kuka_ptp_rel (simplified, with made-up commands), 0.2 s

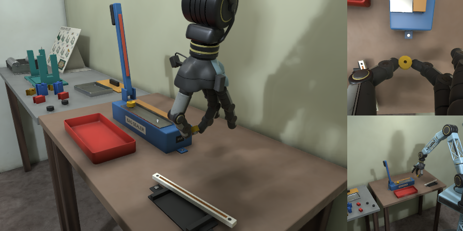R joints 28 36 21 111 -7 32 13, 684 -84 96, 8 13 -99, 95 -31 4, 22, tips 0 -24 175, 30 99 175, 0 21 177, -30 99 175. Torso joints 531. Camera 171 -388 355, 76 54 -36, 58 -81 1

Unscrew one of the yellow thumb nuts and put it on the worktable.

PTP_REL {A1 7.11, A2 2.53, A3 3.92, A4 1.48, A5 9.01, A6 -3.33, A7 -12.15}
GRIP(7.2)
